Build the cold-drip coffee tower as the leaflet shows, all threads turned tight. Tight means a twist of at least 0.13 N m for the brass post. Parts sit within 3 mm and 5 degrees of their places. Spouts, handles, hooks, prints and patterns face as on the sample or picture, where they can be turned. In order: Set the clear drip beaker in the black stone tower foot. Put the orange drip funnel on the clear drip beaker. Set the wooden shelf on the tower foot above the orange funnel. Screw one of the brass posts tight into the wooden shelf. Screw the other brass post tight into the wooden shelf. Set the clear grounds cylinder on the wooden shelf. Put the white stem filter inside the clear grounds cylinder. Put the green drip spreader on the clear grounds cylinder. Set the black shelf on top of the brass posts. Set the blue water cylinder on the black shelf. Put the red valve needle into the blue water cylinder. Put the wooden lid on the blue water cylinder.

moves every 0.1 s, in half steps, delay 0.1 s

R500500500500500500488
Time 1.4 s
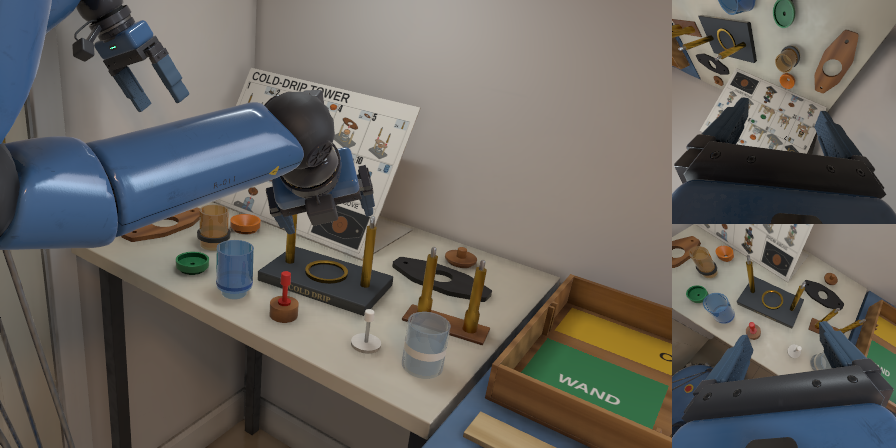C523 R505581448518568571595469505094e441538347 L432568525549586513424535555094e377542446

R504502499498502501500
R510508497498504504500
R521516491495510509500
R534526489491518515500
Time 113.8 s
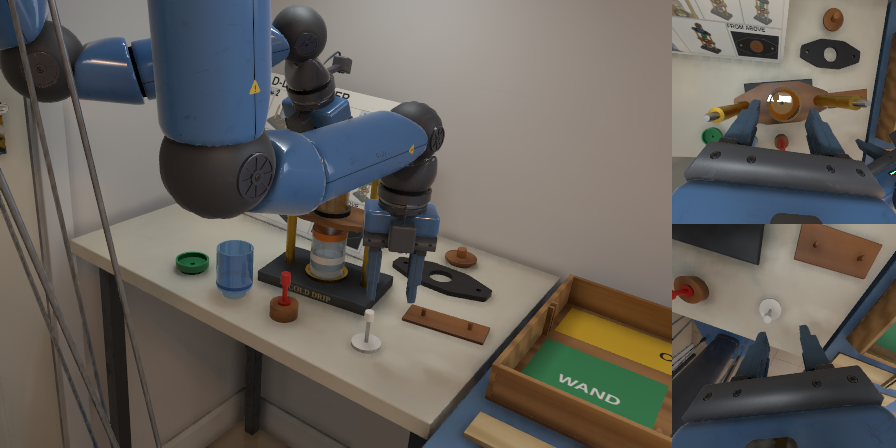C523 R527611448500600499600500502044e479543384 L504579491525592530576500435064e413540451

R480518514501492502500 L454492473498496501500
R489510506501496502500 L441520469498496501500
R497502503 L428538463500496500500
L420548465500496500500
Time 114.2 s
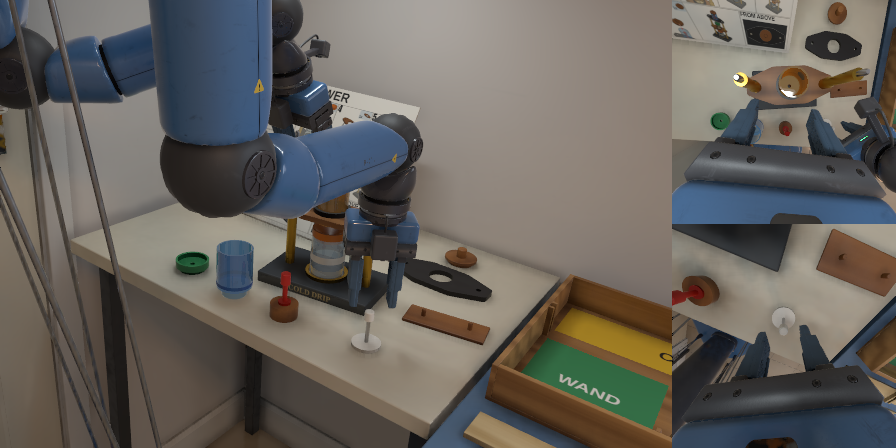C523 R523614450500600500600500508044e479543385 L493578484524592530577500437080e401543447

L415550472500494500500
L413552489500494500500
L413554504498496501500
L417552525498496501500
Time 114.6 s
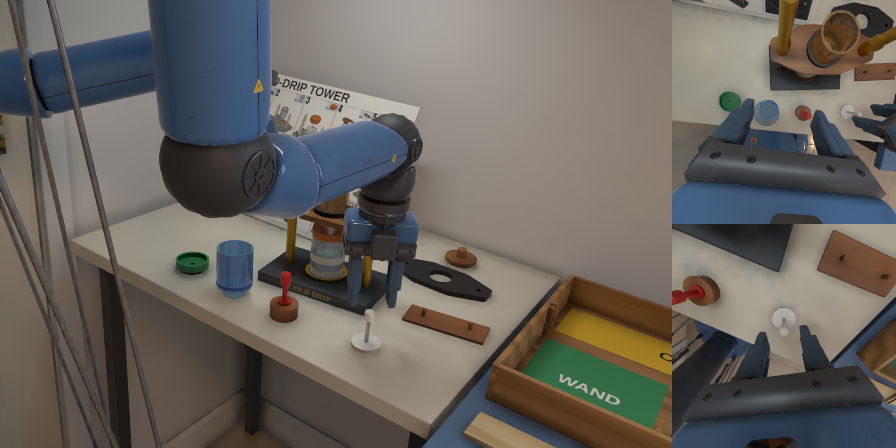C523 R523614450500600500600500508044e479543385 L474590480523592531580500440080e381543442

L422550541500494500500
L424550549500494500500
L428554551
L442566545501496502500
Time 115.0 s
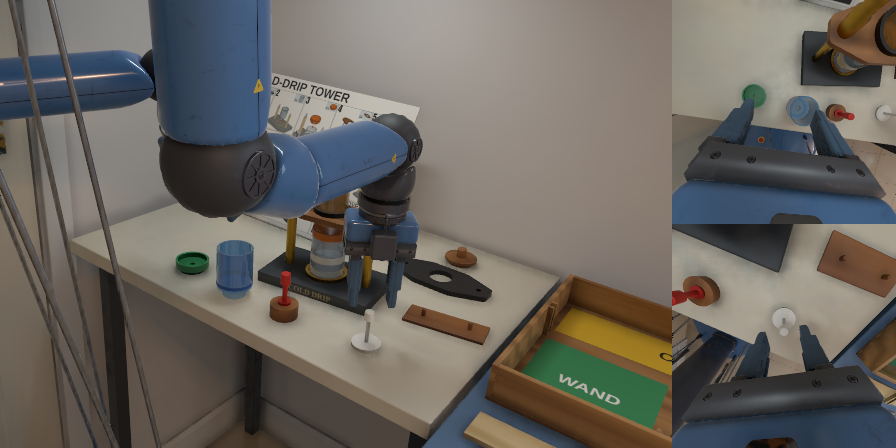C523 R523614450500600500600500508044e479543385 L459600488522593530582499443080e373542436

L457576536501496502500
L474574522
L488564510500498500500
L495546504
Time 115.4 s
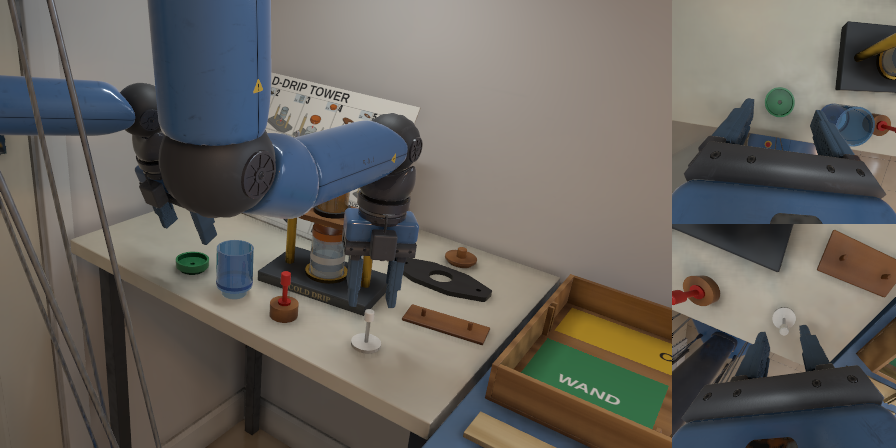C523 R523614450500600500600500508044e479543385 L449615495521593531583500444080e373541432

L498526501
L500512500
hold
hold
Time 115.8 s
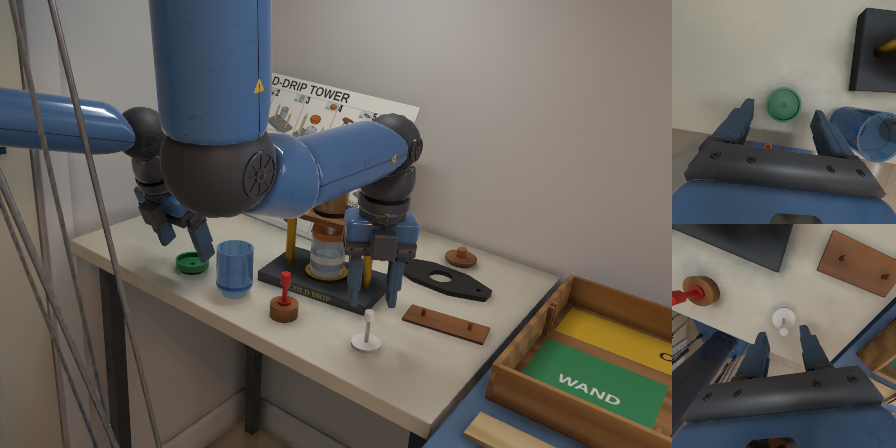C523 R523614450500600500600500508044e479543385 L448622496521593531583500445080e375542433

L500498500
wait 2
R500506500
R500514500
R500522500
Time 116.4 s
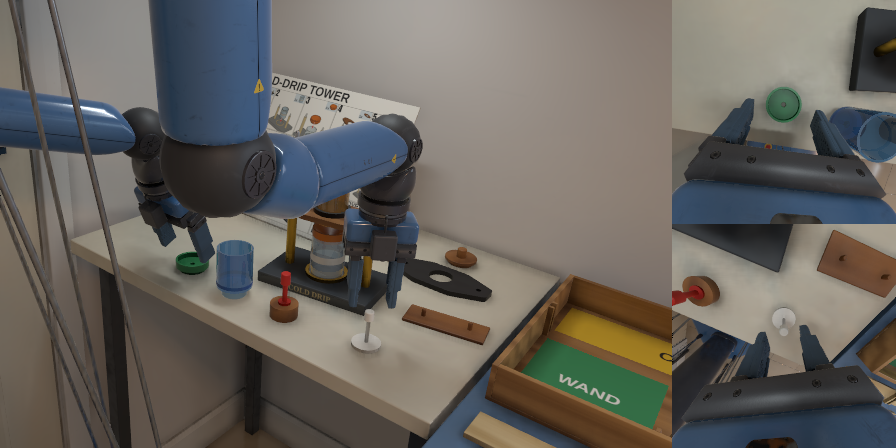C523 R523615450500600500600500508044e479543385 L448622496521593531583500445080e375542433

R500524500
R500522500
R500516500
hold
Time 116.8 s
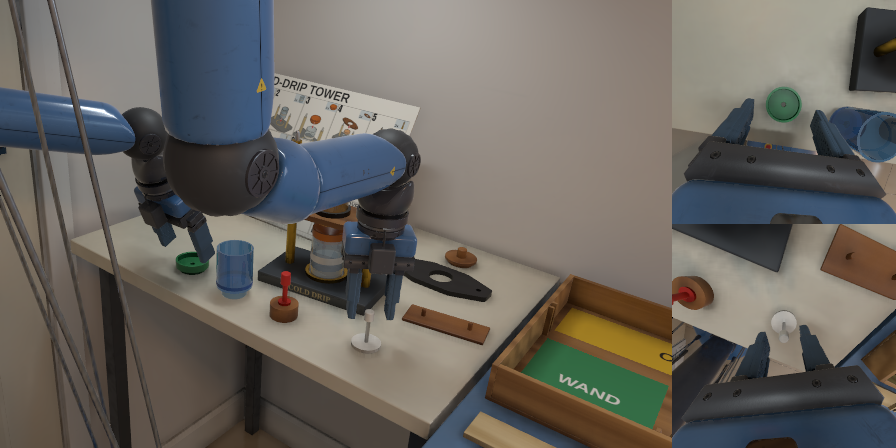C523 R523620450500600500600500508044e480543386 L448622496521593531583500445080e375542433

hold
R500500500502500499460
R500500500500500500460
R500500500500500500460
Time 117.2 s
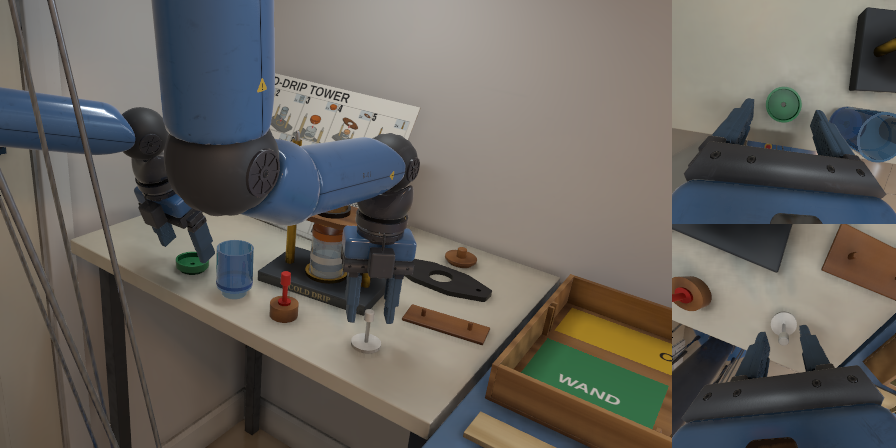C523 R523621450500600500600500508044e480543386 L448622496521593531583500445080e375542433

hold
hold
R500498500500500500466
hold
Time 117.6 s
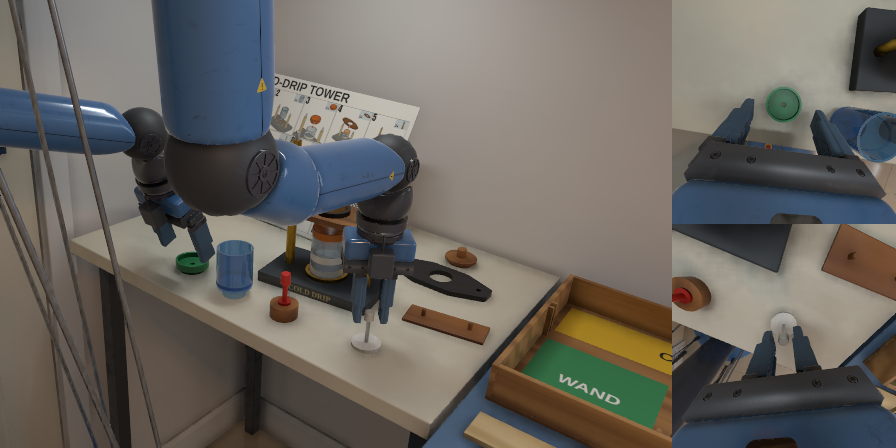C523 R523621450500600500600500508014e480543385 L448622496521593531583500445080e375542433

hold
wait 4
R500490500
R500476500
R500454500
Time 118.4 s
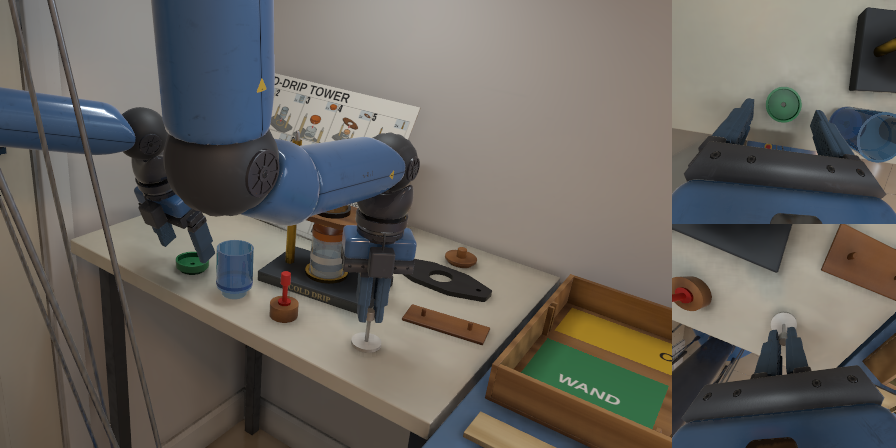C523 R523619451500600500600500508012e480543385 L448622496521593531583500445080e375542433

R499434498502500499500
R500414500
R500400503502500499500
R496394511502500499500
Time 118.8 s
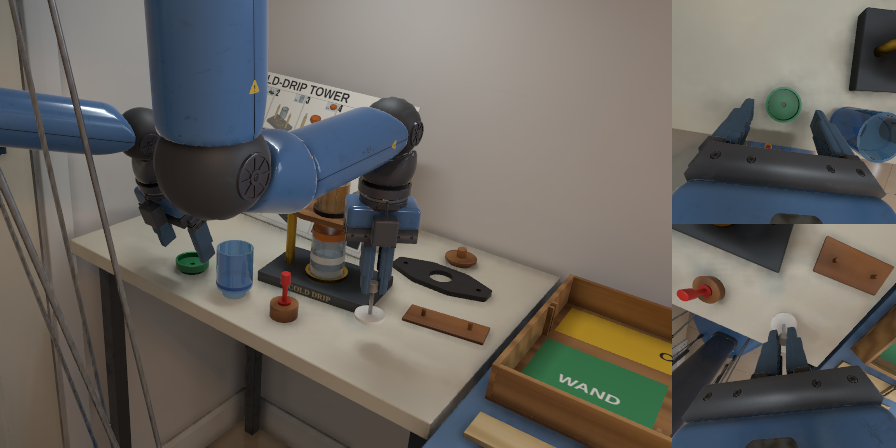C523 R523603451501600502600499508012e478543383 L448622496521593531583500445080e375542433

R492396522502500499500
R484404544503500500500
R478416565504500499500
R472436583504500499500
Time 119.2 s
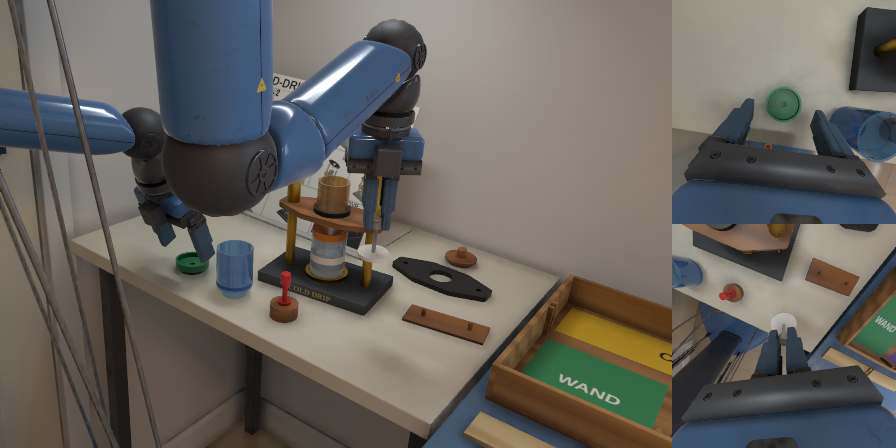C523 R521584456502600503600498508012e480543387 L448622496521593531583500445080e375542433

R468454594504500499500
R465464599506500501500
R465468599
R467474592504500502500
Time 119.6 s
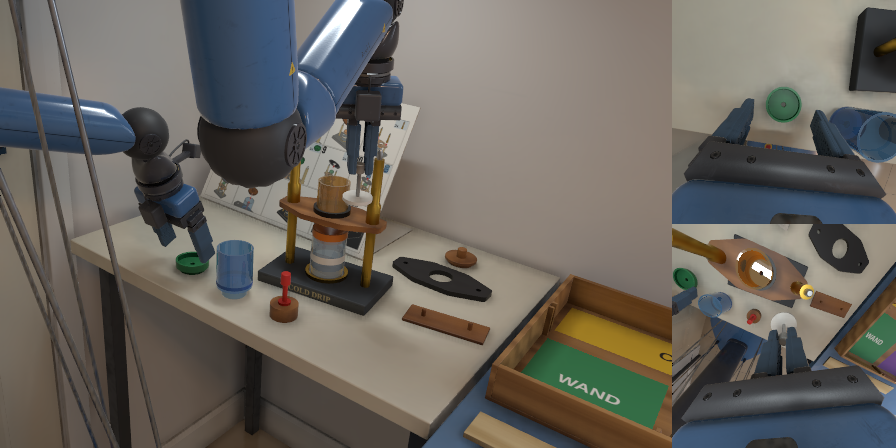C523 R513572478503600507600497507012e486540406 L448622496521593531583500445080e375542433

R471482578
R479496556496500501500
R487510534490500503500
R491514515490500503500
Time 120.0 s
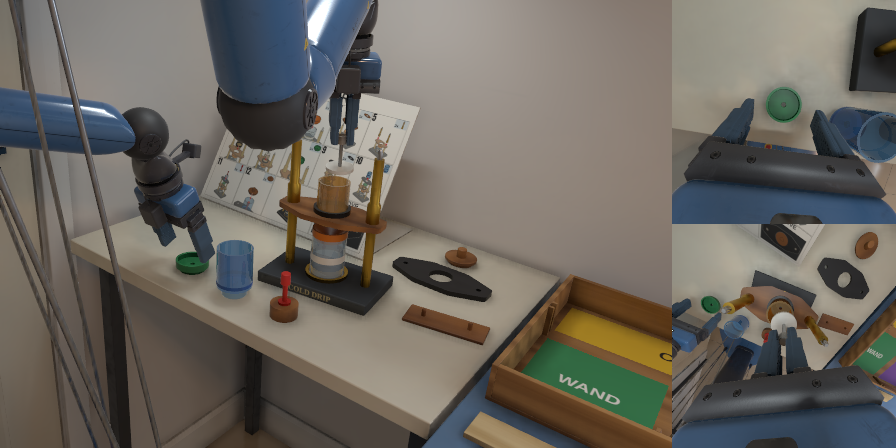C523 R508569493502600505600498508012e487535418 L448622496521593531583500445080e375542433

R497514503491500502500
hold
hold
hold
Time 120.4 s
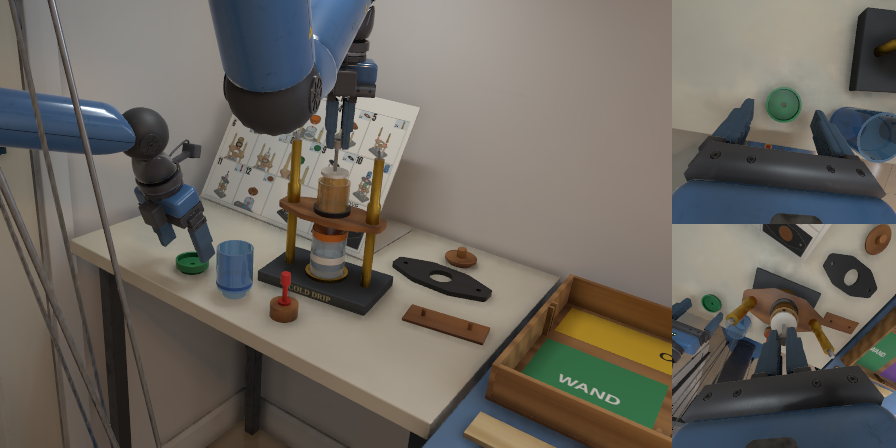C523 R507572494500600500600500508012e487534420 L448622496521593531583500445080e375542433

hold
hold
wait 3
R500506500
R500514500
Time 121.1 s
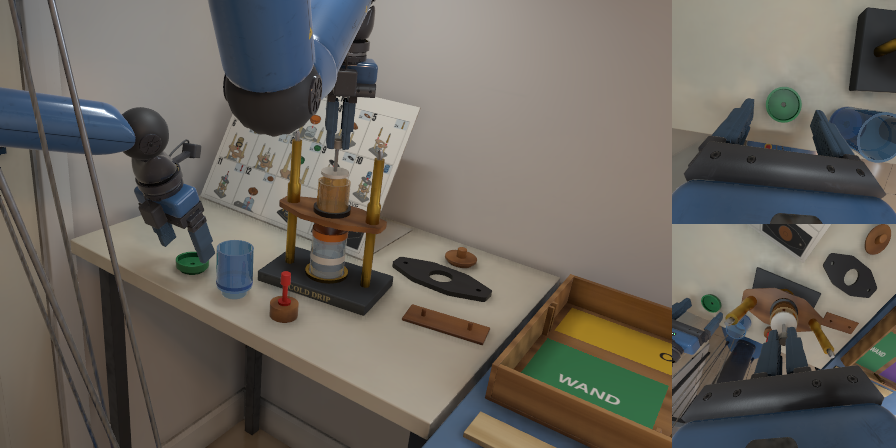C523 R507572494500600500600500508012e487535420 L448622496521593531583500445080e375542433

R500516500
R500512500
R500510500
R500510500
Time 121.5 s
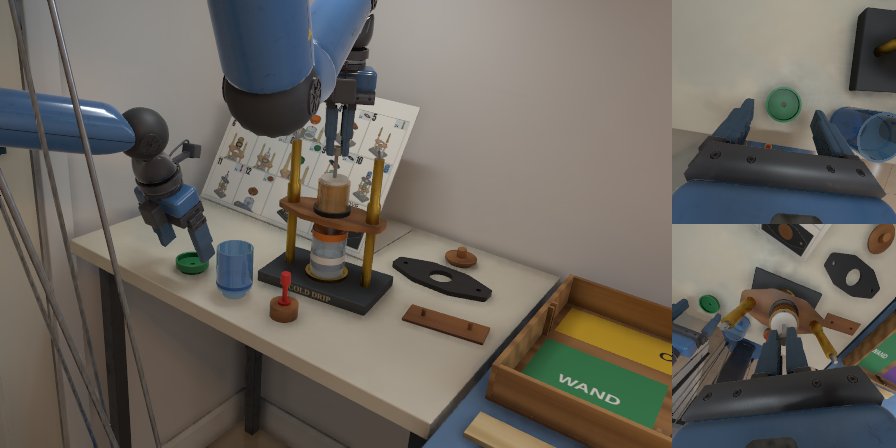C523 R507575494500600500600500508012e487535419 L448622496521593531583500445080e375542433

hold
hold
hold
R500510500
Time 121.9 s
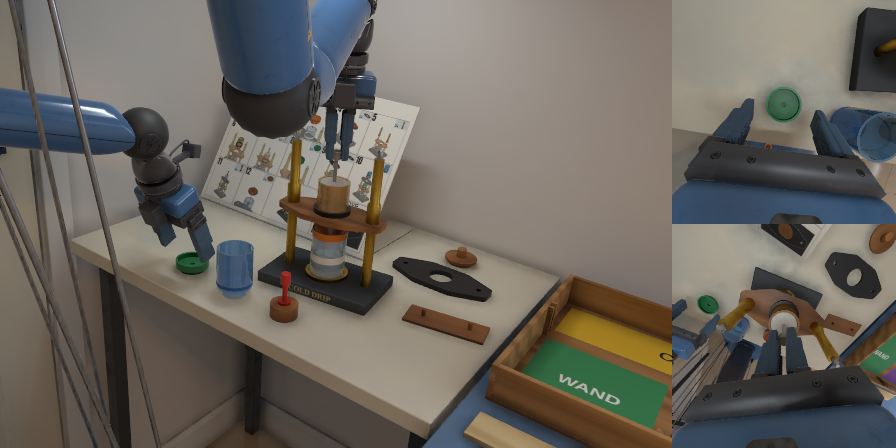C523 R507576494500600500600500508012e487535419 L448622496521593531583500445080e375542433

R500522500
R500536500
R500544500
R500546500
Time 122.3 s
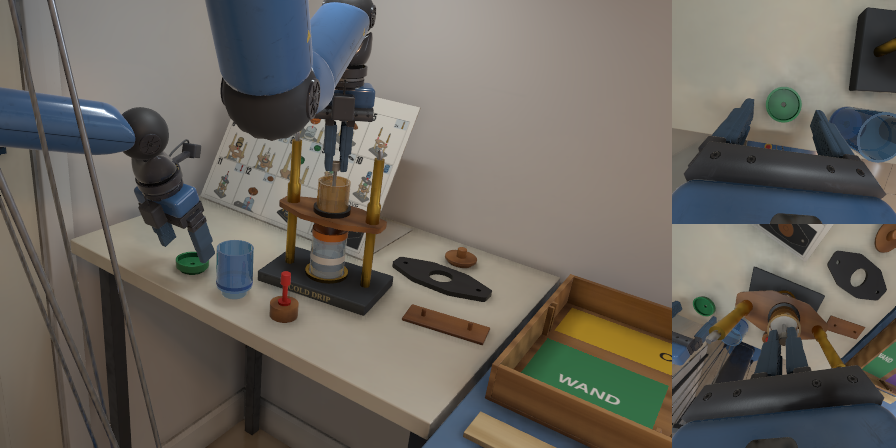C523 R507582494500600500600500508012e487535418 L448622496521593531583500445080e375542433

R500542500
R502532499
R500522497500500500510
R499510498500500500504
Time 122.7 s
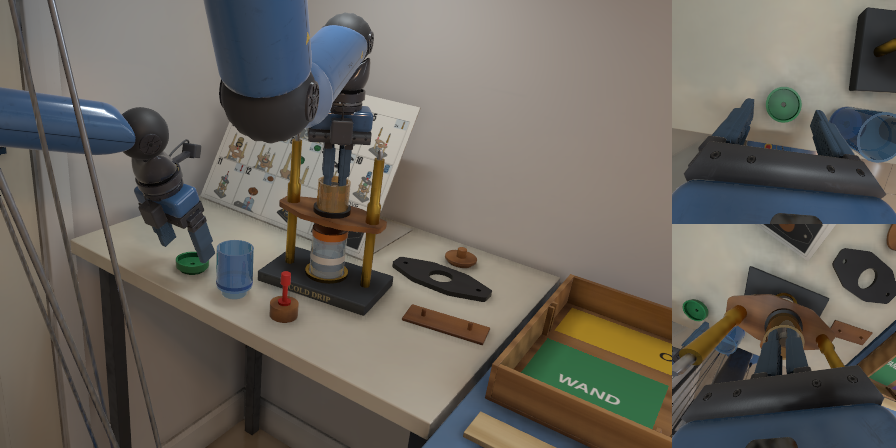C523 R507591494500600500600500508012e487536417 L448622496521593531583500445080e375542433

hold
hold
hold
hold
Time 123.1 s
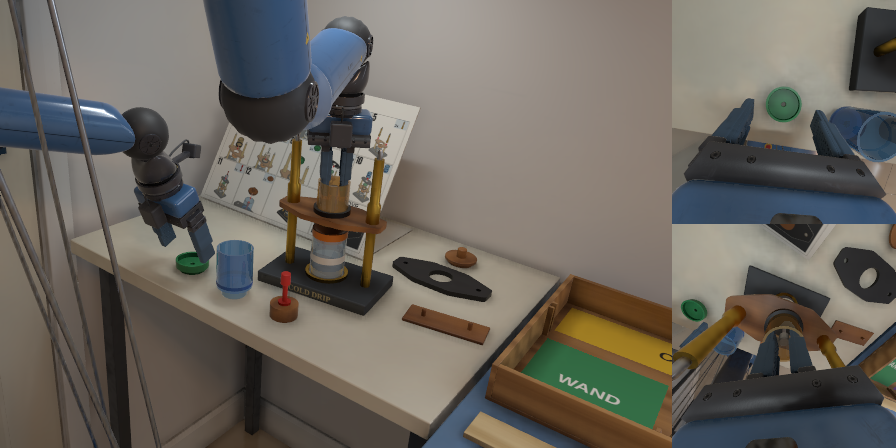C523 R507591494500600500600500508016e487536417 L448622496521593531583500445080e375542433

hold
hold
R500492500 L501508502
R500482500 L504518505
R500474500 L506528511
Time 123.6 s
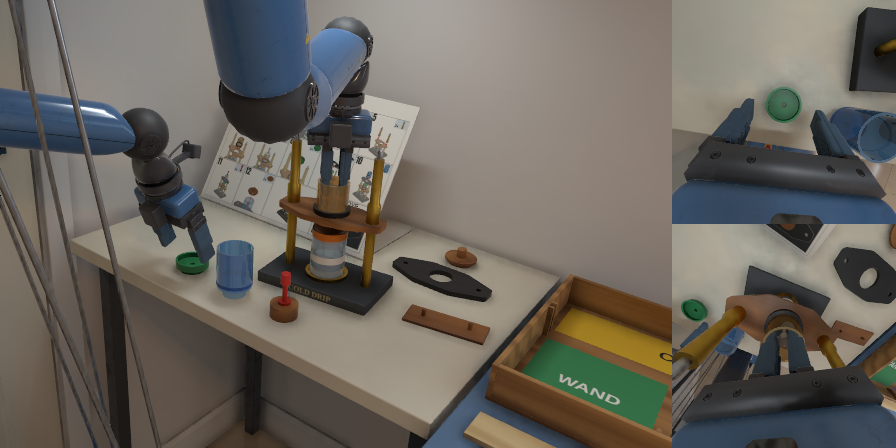C523 R507590494500600500600500508016e487536417 L448624496521593531583500445080e376542434

R500470500 L507534512
R501464502 L505528509
R504460502501498502500 L505518506500500500460
R516468507503494503500 L501508502500500500460
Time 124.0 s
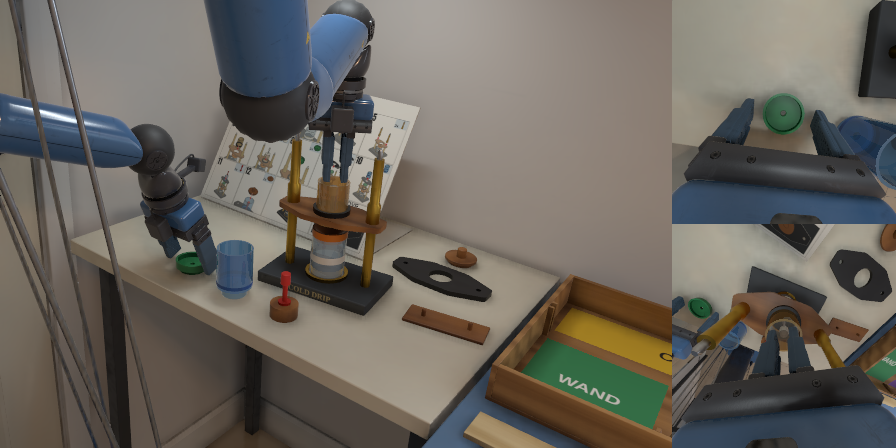C523 R507583494500600500600500508016e487535418 L450630498521593531583500445080e380543437

R532478517504488505540 L500502500500500500460
R550488529505480506540
R566494539506474508540 L500500500500500500460
R577496543508470509540 L500500500500500500460
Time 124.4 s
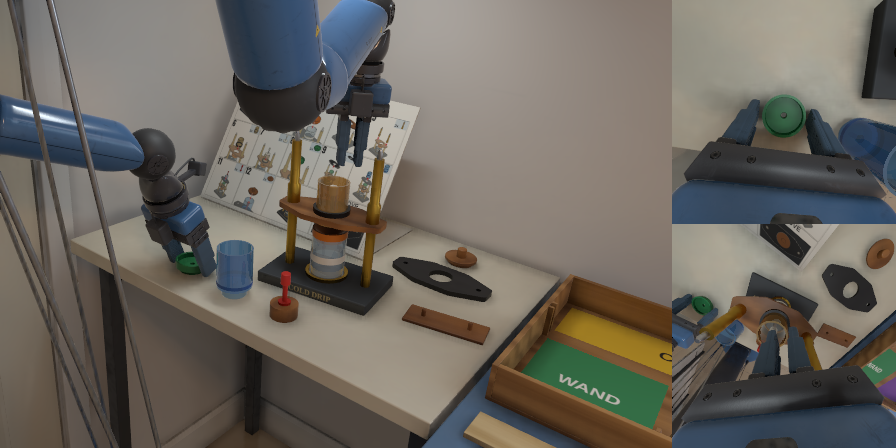C523 R516579499496600503598503519023e493532424 L450631499521593531583500445055e380543437

R580494543510468510540 L501500502500500500490
R577494537512468508540 L500500500500500500490
R573494528512468508535 L500500500500500500490
R569494518514468507500
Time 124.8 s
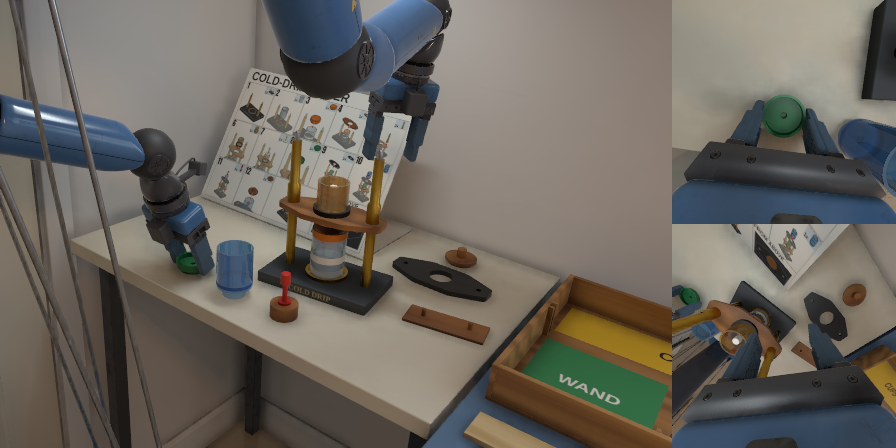C523 R531578507488599508591508540073e502525431 L450631499521593531583500445054e380543437

R564492509514468507500
R558494499514468507500
R555494491516470507500
R551494484518470506500
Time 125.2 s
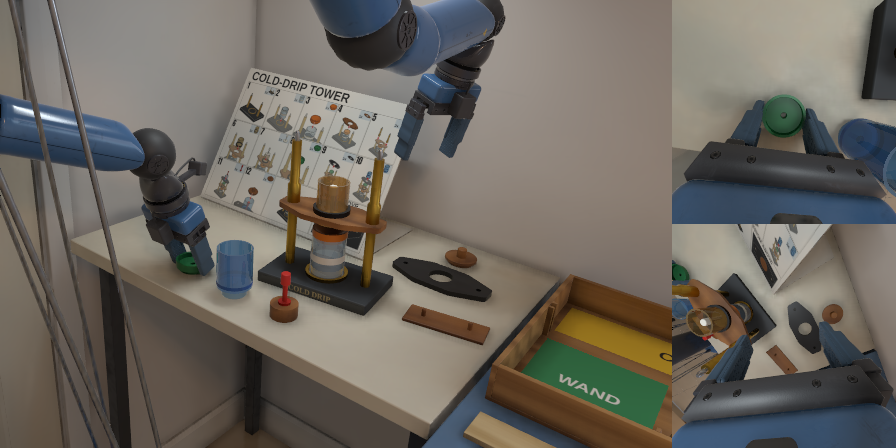C523 R546577509479597514576507564094e515517434 L450631499521593531583500445054e380543437

R547492482517470504500
R539494481513474503500
R531496485510480502500
R521498491507488502500
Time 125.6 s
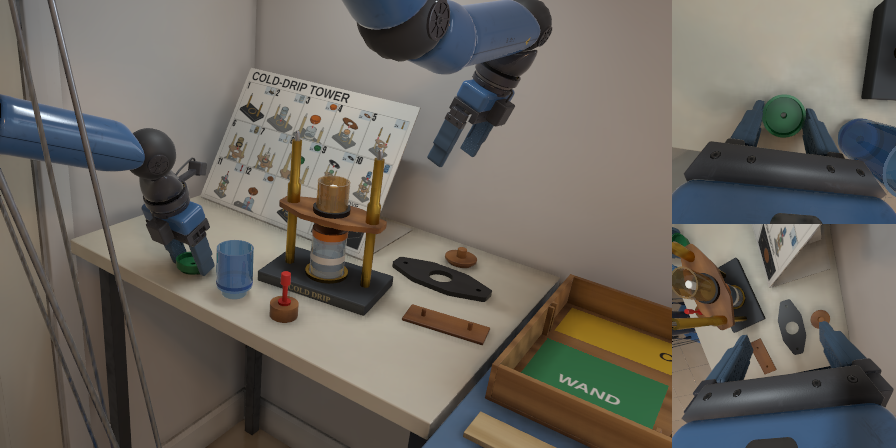C523 R555576506472594520563502578094e520514433 L450631499521593531583500445054e380543437

R512498495504492502500
R506498498
hold
hold
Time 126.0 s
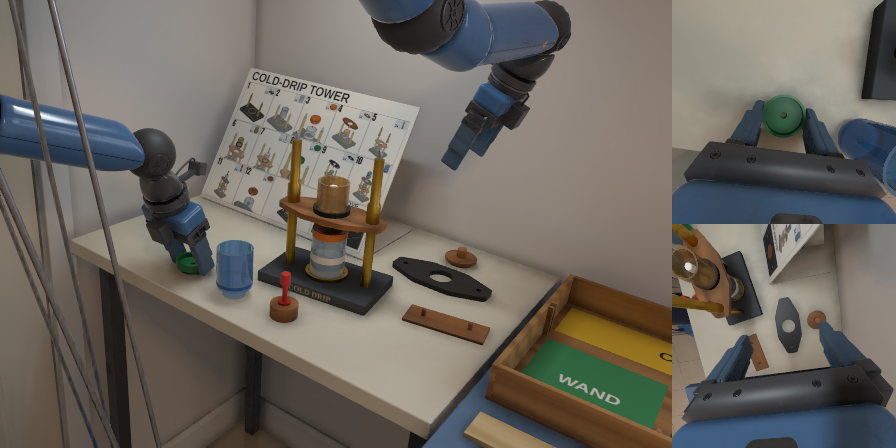C523 R559575504470593521557500582094e523512433 L450631499521593531583500445054e380543437

hold
hold
hold
R499502498
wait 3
L500490500
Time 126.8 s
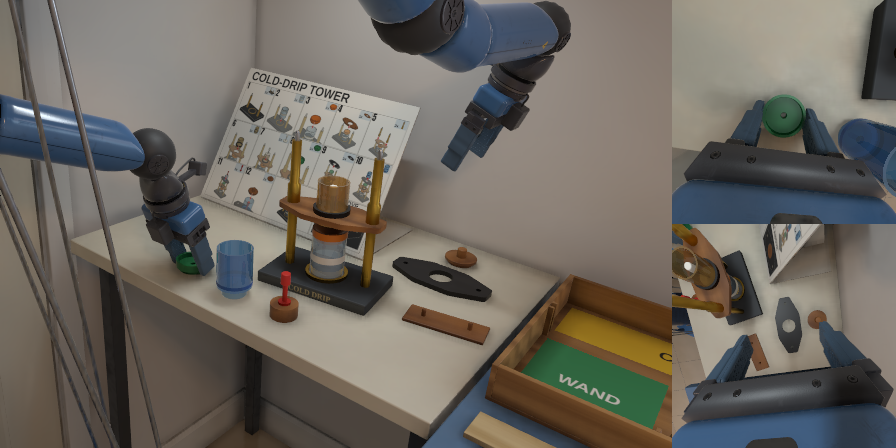C523 R558576504470593521557500582094e523513433 L450631499521593531583500445054e380543437

L500476500
L500454500
L499434498
L499414498
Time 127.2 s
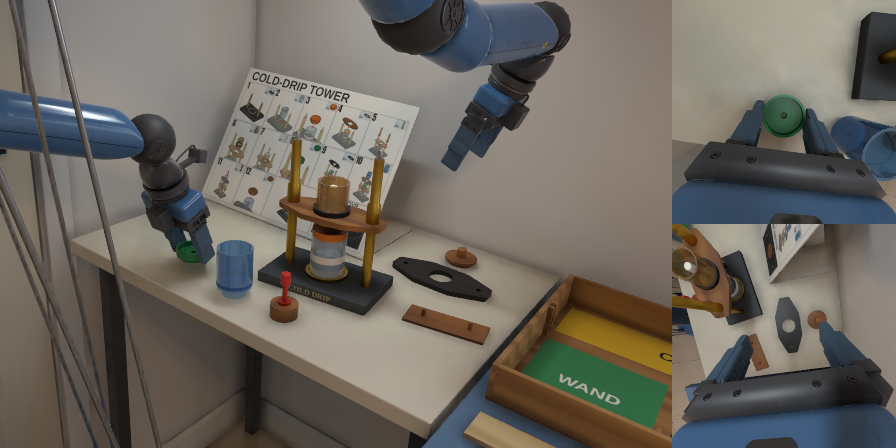C523 R558576504470593521557500582094e523513433 L450621499521593531583500445054e377542435

L502398499
L503392500
L508390501
L520394499500502500500
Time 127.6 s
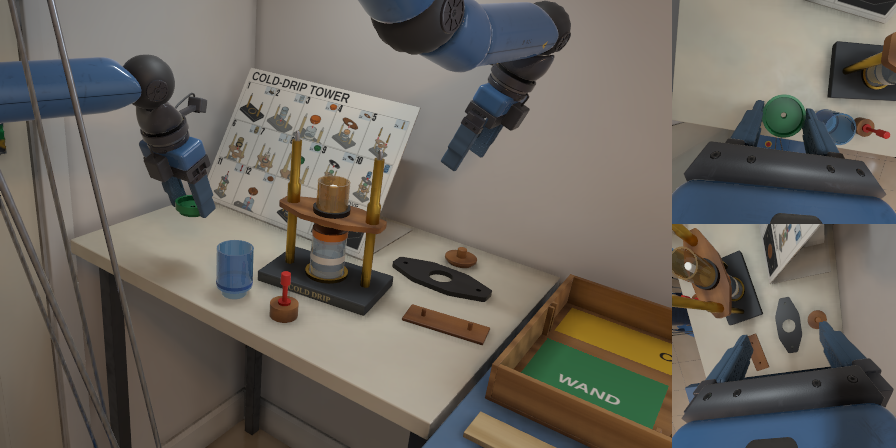C523 R558576504470593521557500582094e523512433 L451598498521593531583500445054e374541433

L534398498500504500500
L553406495500504500500
L567416494500504500500
L582430492500504500500
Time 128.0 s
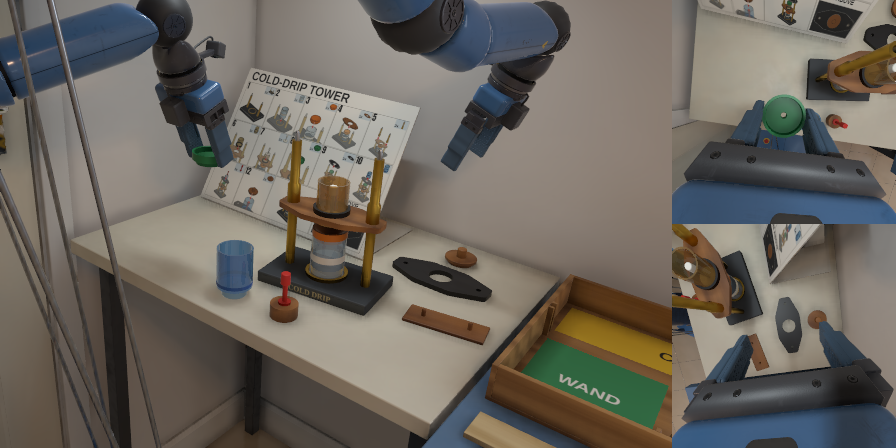C523 R558576504470593521557500582094e523513433 L461577497522593531582500442054e382543440

L593442491498506501500
L599452488498506501500
L602458489500506500500
L602470489500506500500
